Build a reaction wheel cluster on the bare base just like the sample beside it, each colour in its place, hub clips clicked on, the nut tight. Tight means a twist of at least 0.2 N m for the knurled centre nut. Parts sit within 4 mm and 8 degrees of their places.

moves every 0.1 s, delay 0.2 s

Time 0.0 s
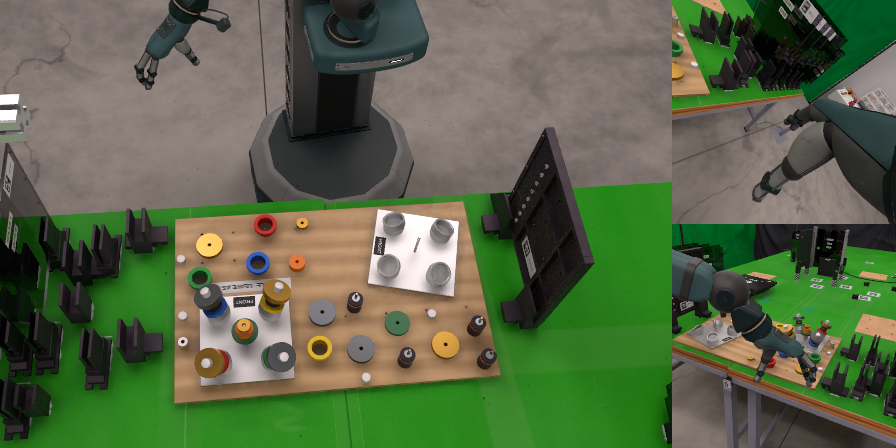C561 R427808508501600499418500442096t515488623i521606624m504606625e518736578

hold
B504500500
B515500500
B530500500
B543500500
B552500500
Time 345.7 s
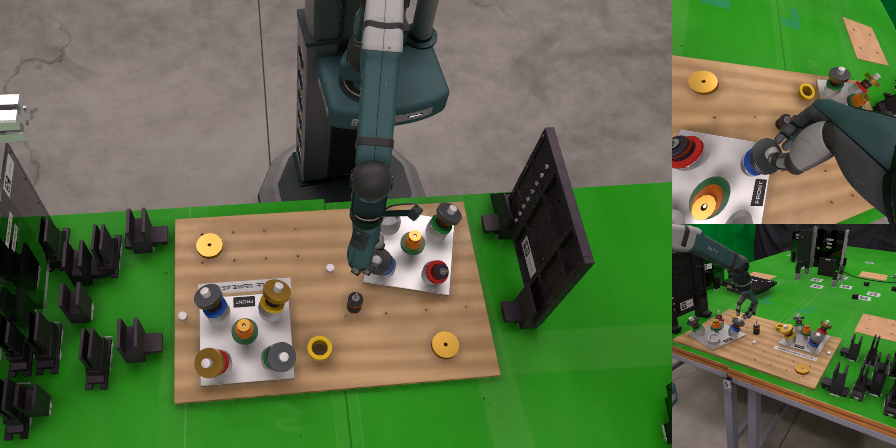C561 R539832412534591525453540421016t516530624i521561626m504561626e536743506

Rt499504500i500494500m500494500
R500502501t500504500i500494499
R501504501t500504500
R502505501t500505500
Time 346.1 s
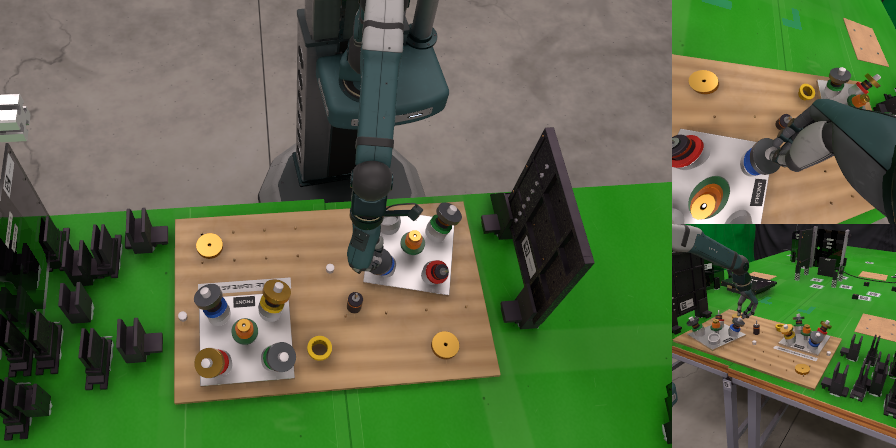C561 R539832412533591526454540421004t515535624i521554626m504554626e536743506

R502505502
R503507503t500505500
R504510504500500500500t500504499i500498500m501500500
R506514504t501507498i500496499m500498500
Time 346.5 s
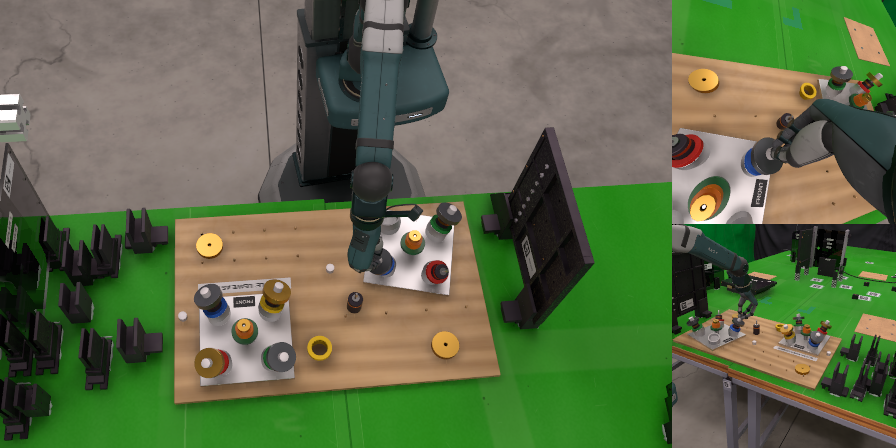C561 R539833412534591525454539421000t515539625i521551625m504549624e536743506

R506517505
R506517505501499500500
R505516505
R503511503
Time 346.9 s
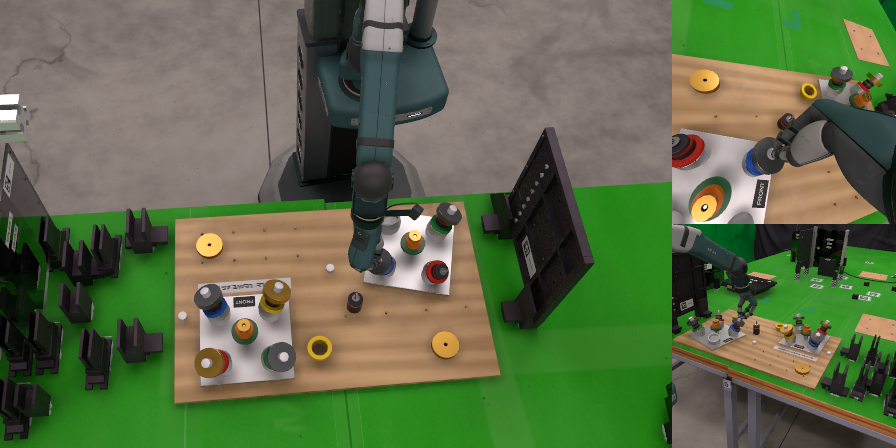C561 R540834412534591524454538420000t514540624i521551625m504548624e536743506

R501506501
R500503501501501500500
R499501501
R499500500t502506498
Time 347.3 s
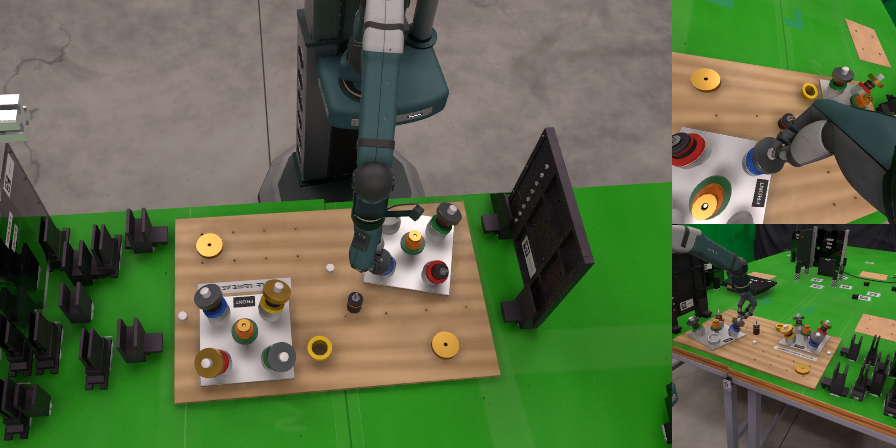C561 R540834412533591526454539420000t514540624i521551625m504547624e536743506

R499498500
R499497499t501507498i499495498
R498495499t501508497i499494497
R497494498t501509497i499493497m501499499
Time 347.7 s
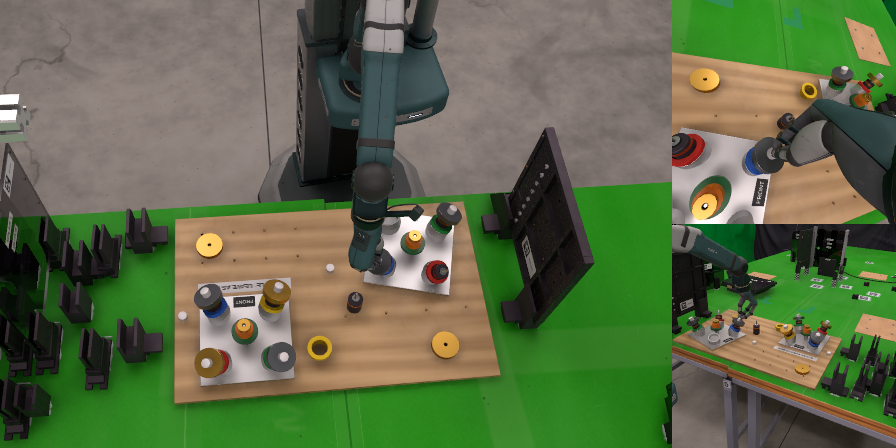C561 R539833412533591526454540421000t515541624i521550625m504548625e536743506

R497493498t502510496
Rt502511496i499492497
R500498499t502512496m500498499
Ri499491497
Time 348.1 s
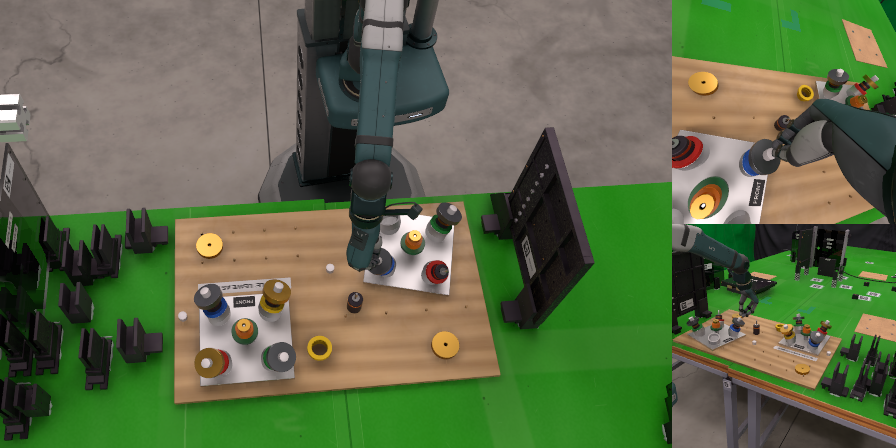C561 R538830411533591525453539421000t515542624i521550625m504548624e535743506

R500500500t501504499i500496499m499500500
Rt501501499i500498499m500501500
hold
Ri500498499
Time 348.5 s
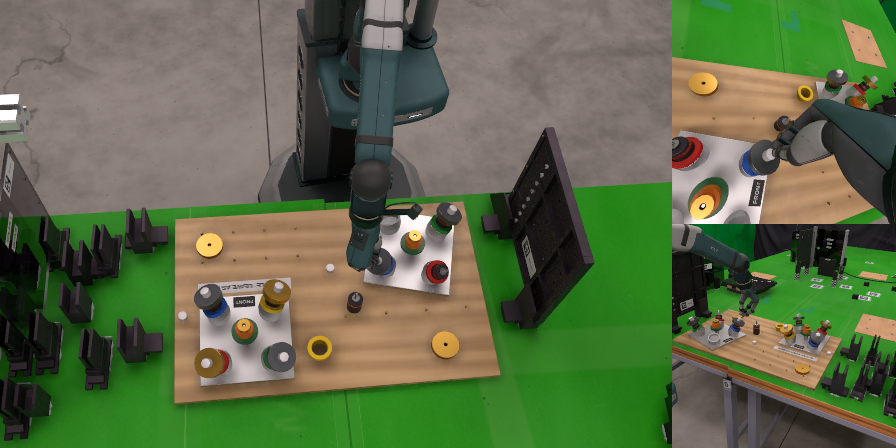C561 R538830411533591526453539421000t515542624i521551626m504549624e535743506

R500497498t500500499i500501500m500503501
R499489494499499500500t500486502i501515503m500510502
R503488489497497501500t500470501i501530502m500528502
R512495485494493501500t500465501i500537500m500537500
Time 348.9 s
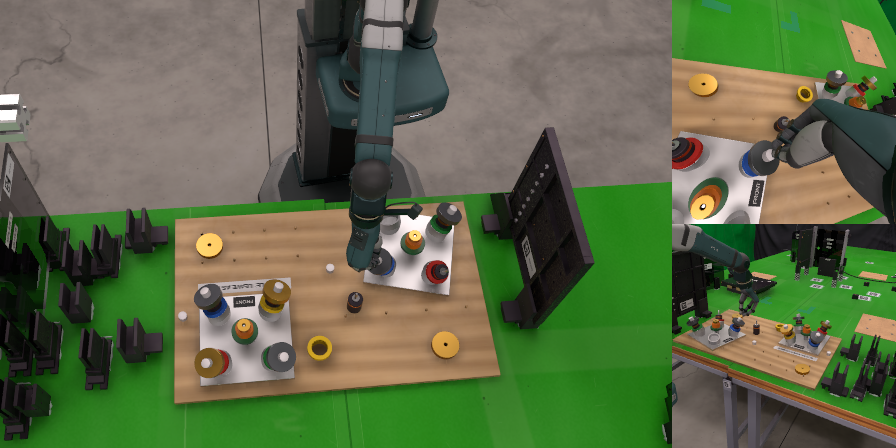C561 R538830411533591525453539421000t515541624i521551625m504550625e535743506

R521504483493489502500i499525498
R526508482492487503500t500488499i499513498
R528510481491487503500
R528511481491487503500
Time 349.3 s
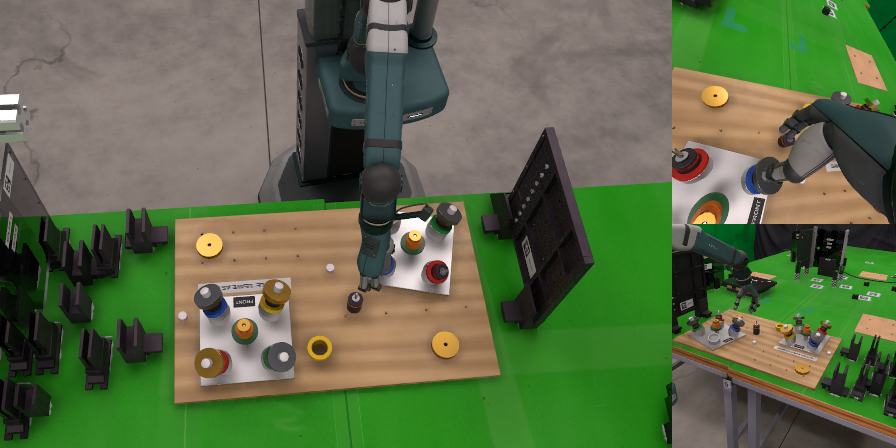C561 R544828403528594522463531412066t514506625i521587626m504587626e537744504

R528511482491487503500
R528511482492487503500
R528511482492486504500
R529511481492486504500
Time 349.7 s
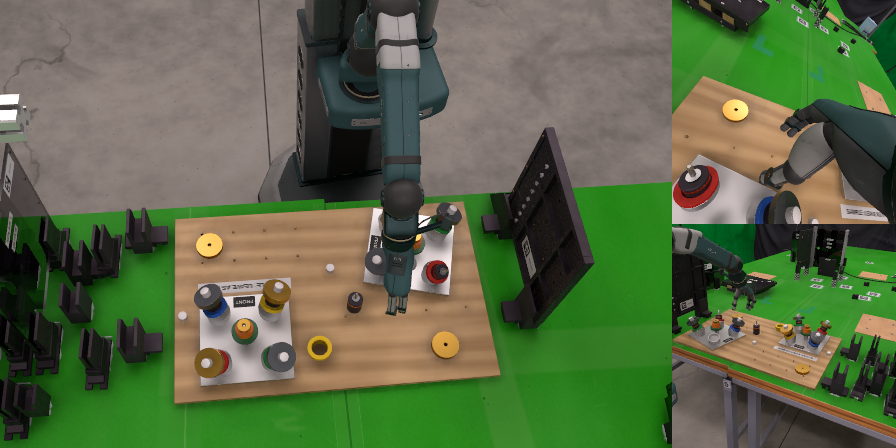C561 R555833395519597514481518404069t515505624i521589626m504589625e540746499

R529511481492486504500
R529511481493486504500
R529512481494487505500
R527514482494487505500
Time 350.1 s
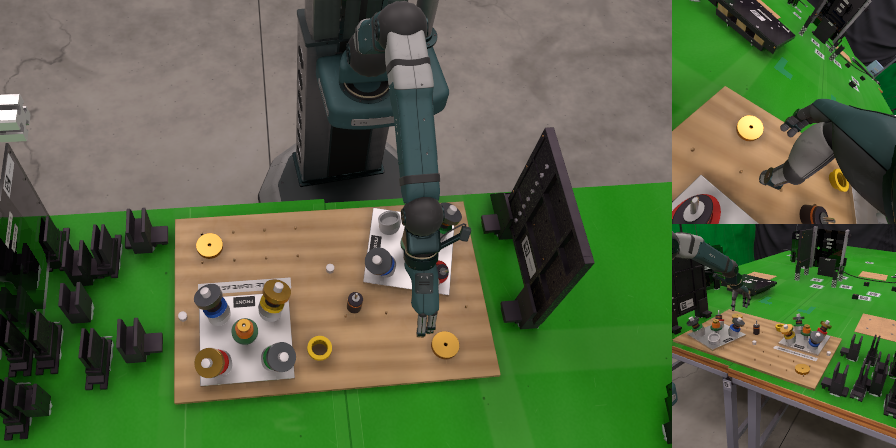C561 R566838385510599507501507400069t515505624i521589626m504589625e544751493

R525516485494489504500
R520519488496491503500
R513520492497494502500
R506518496
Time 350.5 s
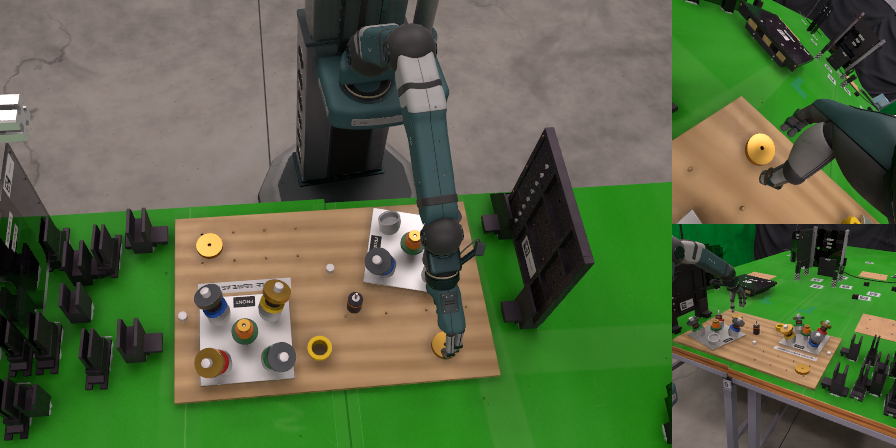C561 R577844377502600500519500402069t515505624i521589626m504589625e549757486

R502512500
R501505500500500500500
R500501500
hold
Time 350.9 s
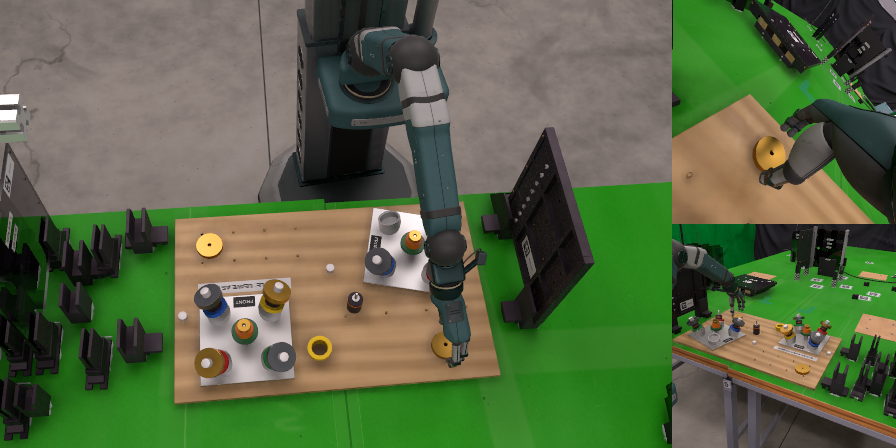C561 R579851376500600499522499403069t515505624i521589626m504589625e551761482

hold
hold
R500507500
R499514500
R499515500
